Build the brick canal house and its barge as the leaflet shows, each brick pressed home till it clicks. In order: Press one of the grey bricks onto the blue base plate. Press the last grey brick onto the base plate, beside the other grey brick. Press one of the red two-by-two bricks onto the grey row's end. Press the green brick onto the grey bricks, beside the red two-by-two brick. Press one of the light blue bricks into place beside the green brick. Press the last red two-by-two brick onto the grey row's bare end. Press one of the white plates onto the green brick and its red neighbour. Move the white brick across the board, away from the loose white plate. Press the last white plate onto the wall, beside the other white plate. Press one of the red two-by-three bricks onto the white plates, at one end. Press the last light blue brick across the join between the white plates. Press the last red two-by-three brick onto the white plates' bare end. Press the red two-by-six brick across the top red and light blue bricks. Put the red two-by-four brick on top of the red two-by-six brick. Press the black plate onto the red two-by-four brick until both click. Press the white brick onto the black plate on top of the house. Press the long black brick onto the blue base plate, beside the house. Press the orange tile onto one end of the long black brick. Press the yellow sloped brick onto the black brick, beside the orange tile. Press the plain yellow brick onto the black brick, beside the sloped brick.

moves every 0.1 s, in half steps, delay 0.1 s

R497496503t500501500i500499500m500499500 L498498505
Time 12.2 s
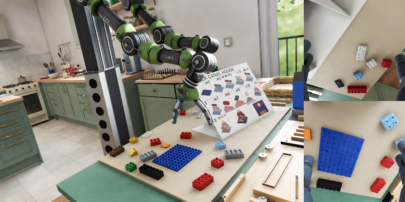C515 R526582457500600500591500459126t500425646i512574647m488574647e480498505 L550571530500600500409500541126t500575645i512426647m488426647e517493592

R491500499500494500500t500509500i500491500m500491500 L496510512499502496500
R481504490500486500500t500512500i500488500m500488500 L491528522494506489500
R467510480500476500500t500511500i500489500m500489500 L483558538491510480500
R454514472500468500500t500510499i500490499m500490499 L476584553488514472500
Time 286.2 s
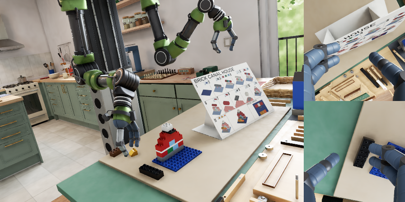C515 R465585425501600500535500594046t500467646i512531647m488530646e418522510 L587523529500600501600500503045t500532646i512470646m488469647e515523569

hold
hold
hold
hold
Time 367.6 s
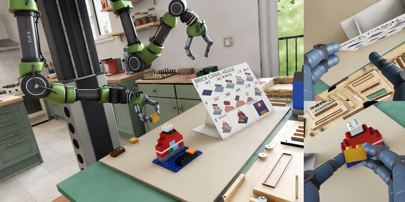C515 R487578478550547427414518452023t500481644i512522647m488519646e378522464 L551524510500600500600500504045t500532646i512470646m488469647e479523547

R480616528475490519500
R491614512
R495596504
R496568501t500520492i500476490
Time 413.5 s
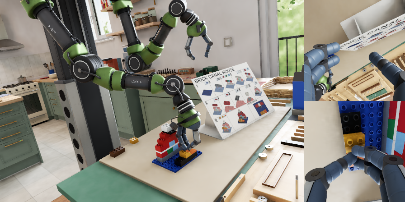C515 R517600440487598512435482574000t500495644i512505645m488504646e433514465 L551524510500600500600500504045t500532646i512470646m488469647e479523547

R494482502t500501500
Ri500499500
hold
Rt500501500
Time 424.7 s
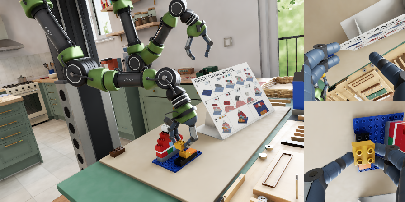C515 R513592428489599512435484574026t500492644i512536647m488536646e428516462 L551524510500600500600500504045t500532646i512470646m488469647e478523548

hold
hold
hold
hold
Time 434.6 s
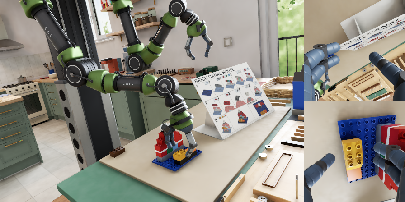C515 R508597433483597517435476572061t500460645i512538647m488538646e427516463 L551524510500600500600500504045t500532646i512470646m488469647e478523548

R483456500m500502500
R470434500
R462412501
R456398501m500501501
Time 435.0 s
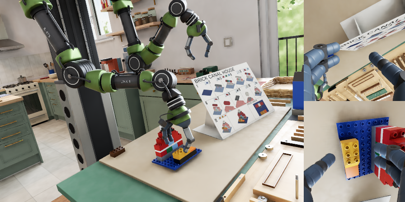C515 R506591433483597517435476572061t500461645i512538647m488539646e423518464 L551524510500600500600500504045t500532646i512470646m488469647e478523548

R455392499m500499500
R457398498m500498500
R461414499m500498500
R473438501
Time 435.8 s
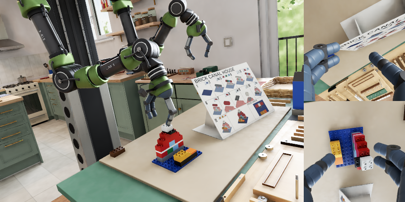C515 R496565433483597517435476572061t500461645i512538647m488538646e414521466 L551524510500600500600500504045t500532646i512470646m488469647e479523547

hold
hold
hold
hold
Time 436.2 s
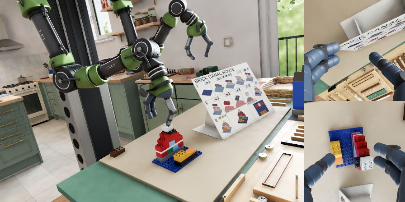C515 R496565433483597517435476572061t500461645i512538647m488538646e414521466 L551524510500600500600500504045t500532646i512470646m488469647e478523547

hold
hold
hold
hold
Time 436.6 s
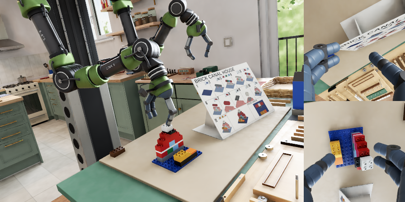C515 R496565433483597517435476572061t500461645i512538647m488538646e414521466 L551524510500600500600500504045t500532646i512470646m488469647e478523547

done
